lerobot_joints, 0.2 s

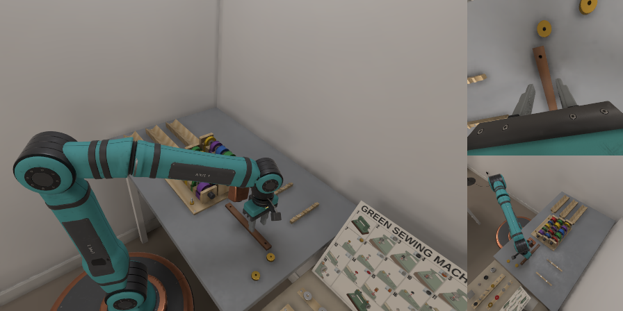R joints 4 -12 117 0 75 -116, 527 -34 58, 0 0 -100, -92 -38 0, 42. Camera 246 -585 811, 24 76 -61, 96 -26 6
{"j1.pos": 4.1, "j2.pos": -11.6, "j3.pos": 116.7, "j4.pos": -0.2, "j5.pos": 74.7, "j6.pos": -116.5, "grip.pos": 38}

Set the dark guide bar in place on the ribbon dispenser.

{"j1.pos": 3.8, "j2.pos": -12.0, "j3.pos": 117.4, "j4.pos": -0.2, "j5.pos": 74.3, "j6.pos": -116.1, "grip.pos": 38}
